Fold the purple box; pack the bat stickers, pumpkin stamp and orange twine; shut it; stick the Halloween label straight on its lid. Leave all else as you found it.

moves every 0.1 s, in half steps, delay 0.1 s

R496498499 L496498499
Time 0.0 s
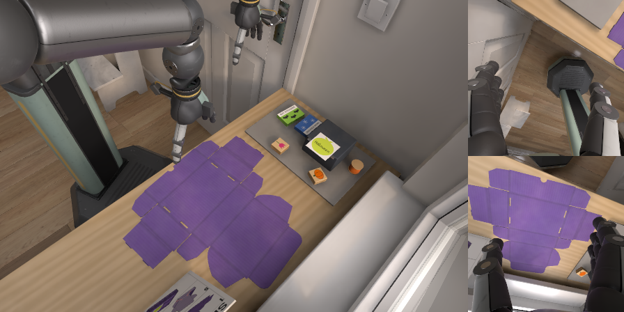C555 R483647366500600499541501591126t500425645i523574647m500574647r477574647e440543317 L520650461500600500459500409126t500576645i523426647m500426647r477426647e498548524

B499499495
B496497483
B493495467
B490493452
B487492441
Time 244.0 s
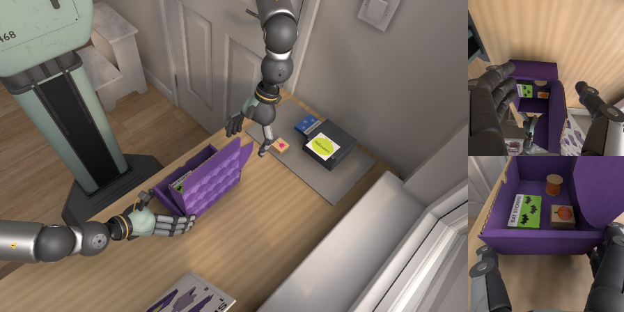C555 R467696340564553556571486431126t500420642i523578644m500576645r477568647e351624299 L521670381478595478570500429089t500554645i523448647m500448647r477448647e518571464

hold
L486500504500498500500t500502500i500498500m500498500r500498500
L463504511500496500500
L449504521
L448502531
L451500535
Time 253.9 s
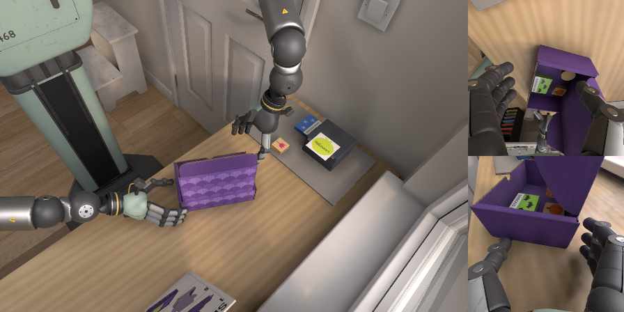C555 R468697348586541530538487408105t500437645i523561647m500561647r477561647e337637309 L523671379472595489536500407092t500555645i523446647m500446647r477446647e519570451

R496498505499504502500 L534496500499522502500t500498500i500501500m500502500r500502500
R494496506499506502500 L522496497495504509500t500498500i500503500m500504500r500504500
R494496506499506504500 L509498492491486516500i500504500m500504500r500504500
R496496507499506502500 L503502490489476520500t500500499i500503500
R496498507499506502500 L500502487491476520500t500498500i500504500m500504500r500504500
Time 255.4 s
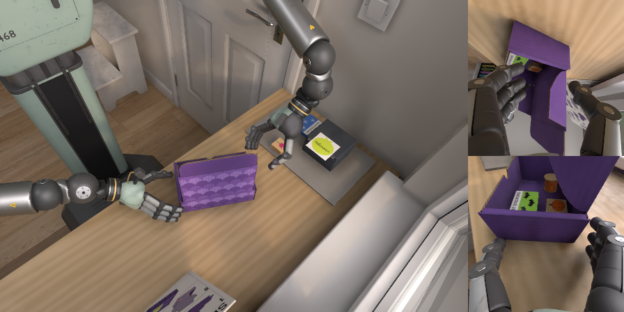C555 R465696351586548517526488404124t500428645i523570647m500570646r477570646e334640312 L531672371446573458562500421064t500543645i523461647m500462647r477462647e519583452

R496498505499506502500t500496500i500504500m500504500r500504500 Lt500491499i500505499m500506499r500505499
R496498507499506504500t500499500i500501500m500500501r500501500 Lt500498500i500500499m500501500r500500499
R496498507499506504500t500496499i500504499m500504499r500504499 Li500499500m500499500r500499500
R496498507499504502500t500499500i500501500m500501500r500501500 Lt500502500
R496498505499504502500t500496498i500504498m500504498r500504498 Lm500498500
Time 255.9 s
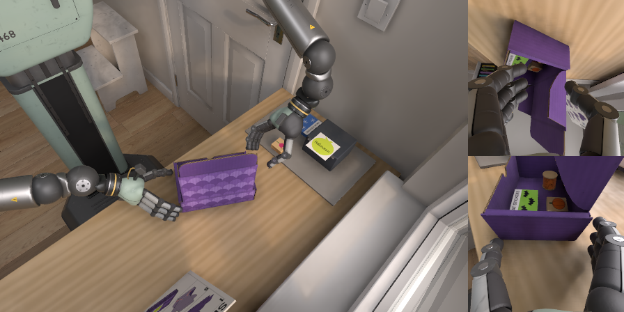C555 R465696353585551512522487403126t500425645i523574647m500573647r477573646e334641313 L531671371446573458562500421056t500538645i523464646m500464646r477464646e519583452

R498498506t500499500i500500499m500501500r500501500
R503498505500502500500t500496498i500503498m500503498r500503498
R504498506t500499500i500501500m500501500r500501500
R506498506t500496498i500504498m500504498r500504498
R506500506t500499500i500501500m500501500r500501500
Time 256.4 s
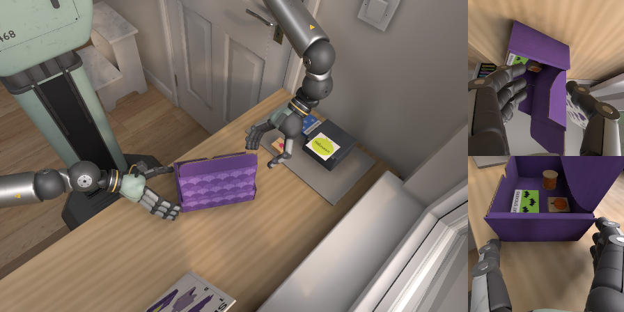C555 R465696354585551510520487403126t500421643i523577645m500577645r477577645e335642315 L531671371446573458562500421059t500539645i523463646m500463646r477463646e519583452

R513500506t500496498i500504498m500504498r500504498
R518498508t500501500i500499500m500499500r500499500
R525498508t500498498i500503498m500503498r500503498
R527500509t500494496i500506496m500505496r500505496e533504502
R517500506t500489492i500511492m500510493r500510493
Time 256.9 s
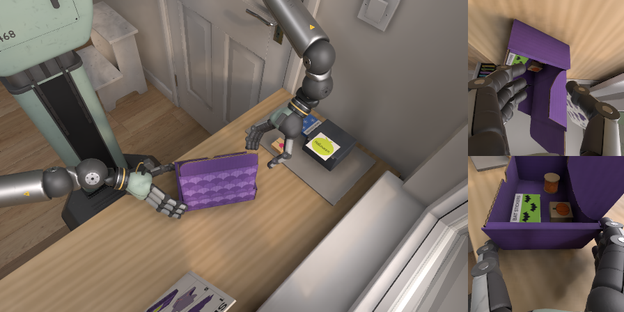C555 R470696356585551510520487403126t500419642i523580643m500579644r477579644e339644316 L531671371446573458562500421059t500539645i523463646m500463646r477463646e519583452

Rt500488491i500512491m500511492r500511492
R497498501m500510493r500509493
Ri500505497m500506496r500506496
Ri500501499
Rt500498499
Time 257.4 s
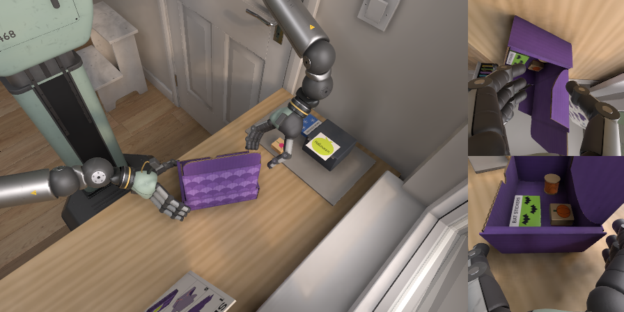C555 R473696357585551510520487403126t500408633i523593634m500592635r477591635e342644316 L531671371446573458562500421059t500539645i523463646m500463646r477463646e519583452

R499498502r500499501
R503500505t500503502i500498501m500498501r500497502
R504500506498500499500t500502502i500497503
Rt500505504i500493505m500494504r500494504
Rt500508506i500491507m500492506r500492506
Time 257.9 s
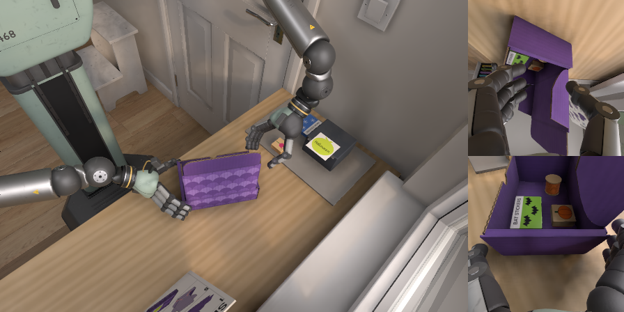C555 R474697358585551510520486403126t500407633i523591635m500591635r477591636e343645317 L531671371446573458562500421059t500539645i523463646m500463646r477463646e519583452

Rt500511508i500489508m500489508r500489508
Rt500512508i500488508m500488508r500489508
Rt500512507i500499500m500488506r500488506
Rt500513505m500488504r500488504
Rt500500499m500499501r500487502
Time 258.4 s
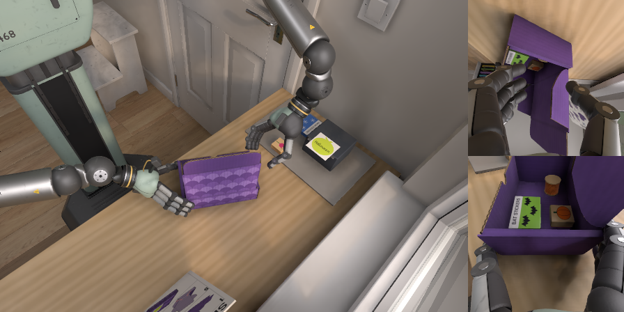C555 R474696358585551510520486403126t500418642i523581643m500578644r477578645e343645317 L531671371446573458562500421059t500539645i523463646m500463646r477463646e519583452

Rt500501500i500495502r500501500
Rt500505503i500492504m500496502r500501501
Rt500514506i500490505m500490504r500499502
Rt500516507r500494503
Rt500516506i500492504m500490504r500493503
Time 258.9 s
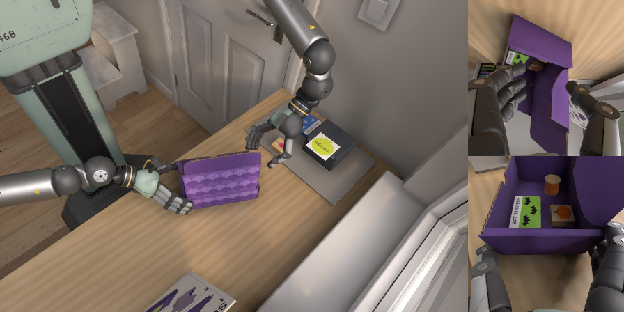C555 R474696358585551510520486403126t500420642i523579643m500577645r477573647e343645317 L531671371446573458562500421059t500539645i523463646m500463646r477463646e519583452

Rr500494502
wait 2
R490500484501490498500
R482498471501480498500
R480498464500476500500
R480500464500476500500
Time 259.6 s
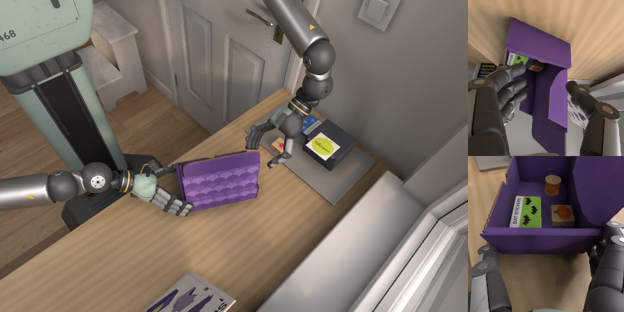C555 R472696355585551516527486405126t500422643i523579643m500576645r477571648e341642313 L531671371446573458562500421059t500539645i523463646m500463646r477463646e519583452

R480500466500476500500
R480498466500476500500
R480500464500474500500
R482500465500474500500
R483500467500476500500
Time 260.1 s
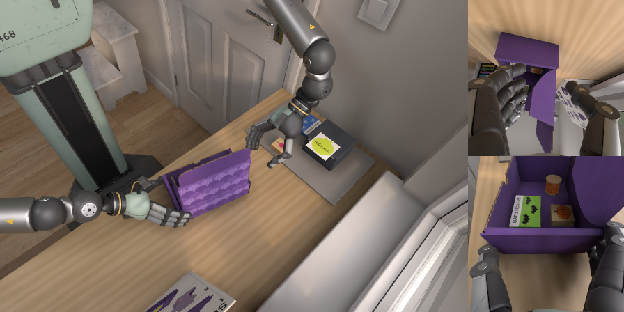C555 R467696346579551535548486413126t500422643i523579643m500576645r477571648e340633305 L531671371446573458562500421059t500539645i523463646m500463646r477463646e519583452

R485500470500478500500
R490498480500486500500
R496498494500494500500i500493503m500489504r500494502
hold
hold
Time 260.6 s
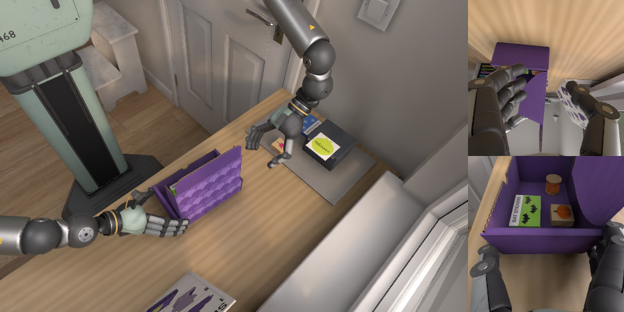C555 R464696340572551547560486421126t500422643i523579643m500576645r477571648e342628301 L531671371446573458562500421059t500539645i523463646m500463646r477463646e519583452

hold
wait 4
Ri500494503r500493502 L477498486t500498500i500501500m500501500r500501500
L457498471t500495499i500503500m500503500r500502500
L450498471t500497500r500503500
L457496478i500501500m500501500r500501500
